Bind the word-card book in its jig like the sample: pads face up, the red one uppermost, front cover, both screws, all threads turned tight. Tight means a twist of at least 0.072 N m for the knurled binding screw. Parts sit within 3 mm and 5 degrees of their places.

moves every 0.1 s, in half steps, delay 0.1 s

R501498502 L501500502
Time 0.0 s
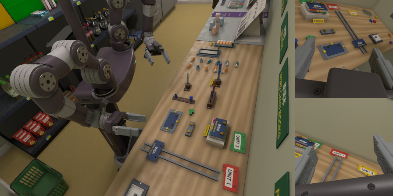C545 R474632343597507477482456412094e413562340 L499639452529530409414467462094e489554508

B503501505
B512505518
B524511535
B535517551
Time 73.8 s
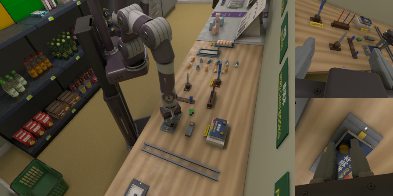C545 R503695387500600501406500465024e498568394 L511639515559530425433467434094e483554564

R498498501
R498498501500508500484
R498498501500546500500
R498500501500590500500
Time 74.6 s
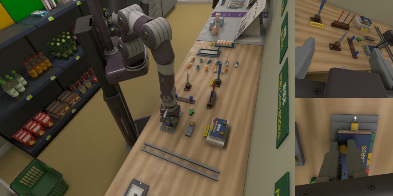C545 R503694387501600501407500537015e498568393 L511639515559530425433467434094e483554564

R498500501501614502500
R498500501501614502500
R498498501501614502500
R498498501501614502500
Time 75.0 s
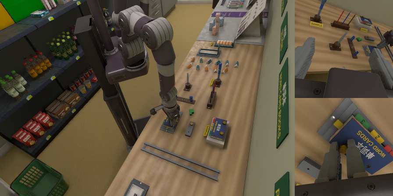C545 R503694387501600501466499594015e499568391 L511639515559530425433467434094e483554564

R498500501501614502500
R499500503501614502500
R499500503501614502500
R498500501500616500500
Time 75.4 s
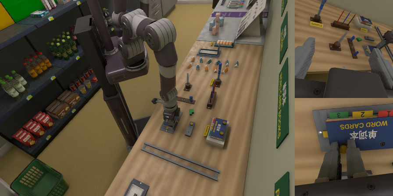C545 R503694387500600501546499589015e501567388 L511639515559530425433467434094e483554564

R498498501500616500500
R500498500501616502500
R500498500501616502500
R498498501499616503500
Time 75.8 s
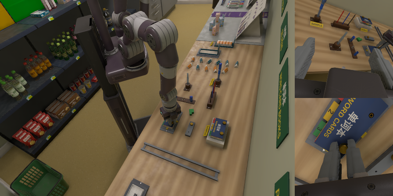C545 R503695387501600501597499525015e502567386 L511639515559530425433467434094e483554564

R498498501498616501500
R498498501499614503500
R498498501501614502500
R498498501501616502500
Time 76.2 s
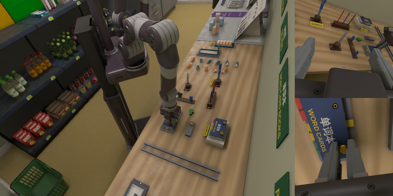C545 R503695387500600501577501437015e503567386 L511639515559530425433467434094e483554564

R498498501498616501500
R498500501499616503500
R498500501501616502500
R498498501501612502500
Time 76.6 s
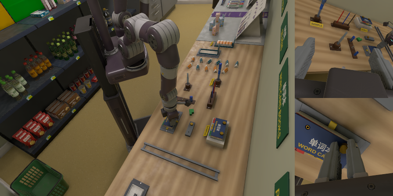C545 R503695387500600501504501400015e503568385 L511639515559530425433467434094e483554564

R498498501500592500500
R498498501500570500500
R498498501500548500500
R498498501501530502500
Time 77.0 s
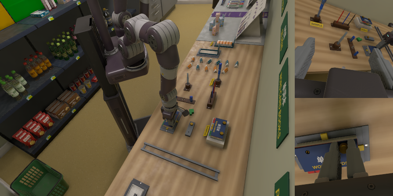C545 R503695387501600501450501414015e503568385 L511639515559530425433467434094e483554564

R499498503501514502500
R501498502500504500500
hold
R498498501
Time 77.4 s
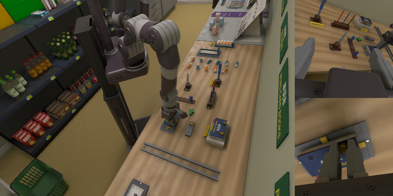C545 R503695387500600501438501421015e504568385 L511639515559530425433467434094e483554564

R498498501500502500500
R498498501500508500500
R498500501500514500500
hold
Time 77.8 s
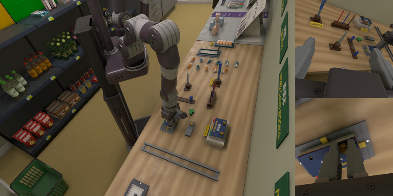C545 R503695387500600501436501423015e504568385 L511639515559530425433467434094e483554564

hold
hold
R498498501499452498510
R498498501499402498500
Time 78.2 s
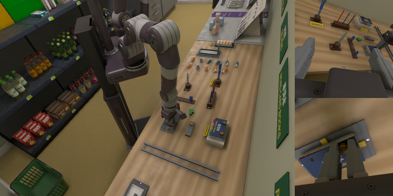C545 R503695387500600501433501426015e504568385 L511639515559530425433467434094e483554564

R498498501499378498500
R499498503501376497500
R499500503501376497500
R498500501499376498500
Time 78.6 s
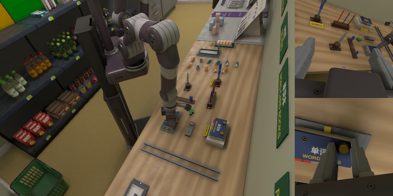C545 R503695387501600501505501400025e503568386 L511639515559530425433467434094e483554564

R498498501499378498500e500500500
R500496500499378498500
R499498503501376497500
R499500503499376498500
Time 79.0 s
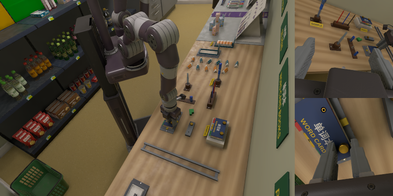C545 R503695387501600501581500441025e503567386 L511639515559530425433467434094e483554564

R498498501499378498500
R498498501499378498500
R498498501500376500500
R498498501499376498500
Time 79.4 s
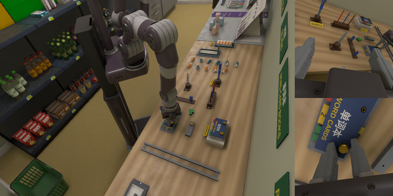C545 R503695387501600501597499526025e502568387 L511639515559530425433467434094e483554564

R499498503499376498500e498500501 Le499500498
R498498501499378498500
R500498500499378498500
R500498500499378498500
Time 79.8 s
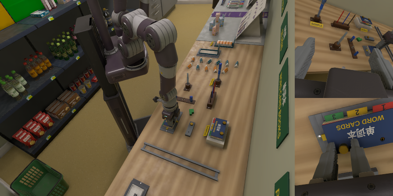C545 R503695387501600501540499592025e502568388 L511639515559530425433467434094e483554564

R499498503499376498500
R499498503499376498500
R498498501499378498500
R498498501499378498500
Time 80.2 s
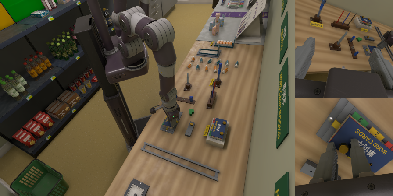C545 R503695387501600501454500589025e500568390 L511639515559530425433467434094e483554564

R498498501499378498500
R500498500500394500475
R500498500500476500500
R500500500500568500500
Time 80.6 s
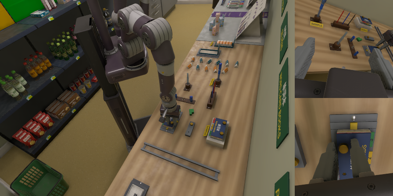C545 R503695387500600501403500524021e498568392 L511639515559530425433467434094e483554564

R498500501498616501500
R498498501499626503500
R499498503501626502500
R500500500501624502500
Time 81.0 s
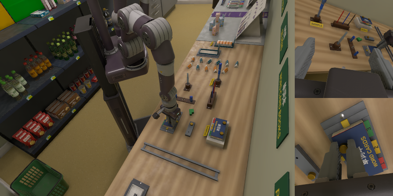C545 R503695387501600500437500578015e498568393 L511639515559530425433467434094e483554564

R498500501501622502500
R498498501501622502500
R499500503501624502500
R499500503501624502500
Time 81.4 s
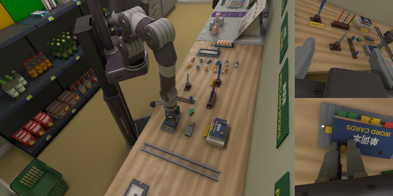C545 R503695387500600501521499598015e501568390 L511639515559530425433467434094e483554564

R498500501500622500500
R498498501500622500500
R498498501501624502500
R498498501501624502500
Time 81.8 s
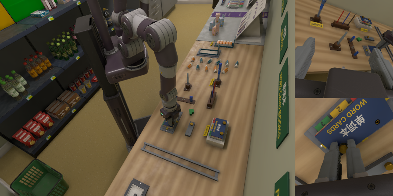C545 R503695387501600501590499545015e502568388 L511639515559530425433467434094e483554564

R498498501500624500500
R498498501500624500500
R498498501501624502500
R498498501499624503500
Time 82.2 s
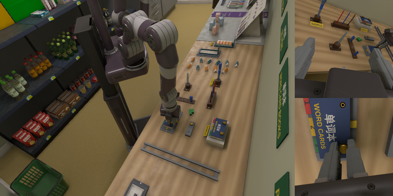C545 R503695387501600501591499458015e502568386 L511639515559530425433467434094e483554564

R500498500499626503500
R500498500501624502500
R500498500501624502500
R498500501499620503500
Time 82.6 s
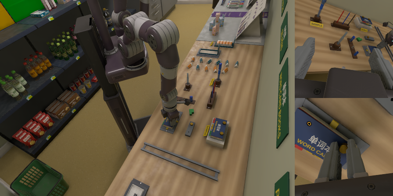C545 R503695387500600501523501403015e503568386 L511639515559530425433467434094e483554564

R498500501498600501500
R500500500500572500500
R500498500500548500500
R498498501500530500500
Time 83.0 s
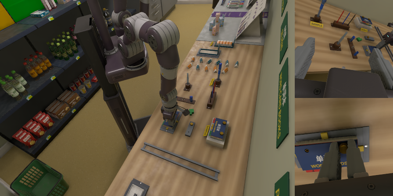C545 R503695387501600501454501411015e503568385 L511639515559530425433467434094e483554564

R498498501500516500500
hold
hold
R498498501500452500510
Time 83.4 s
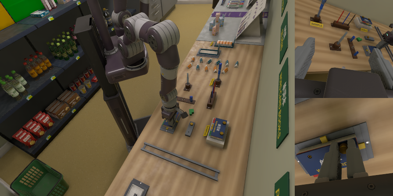C545 R503695387501600501442501419015e503568385 L511639515559530425433467434094e483554564

R498498501499402498500
R499500503499380498500
R499500503499380498500
R499498503499380498500
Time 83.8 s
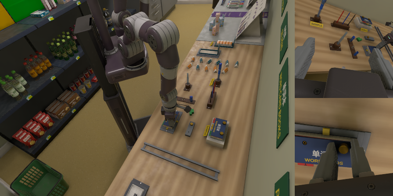C545 R503695387501600501493501400025e503568386 L511639515559530425433467434094e483554564

R498496501501392497475
R498498501502464499500
R498500501500544500500
R498500501499586503500
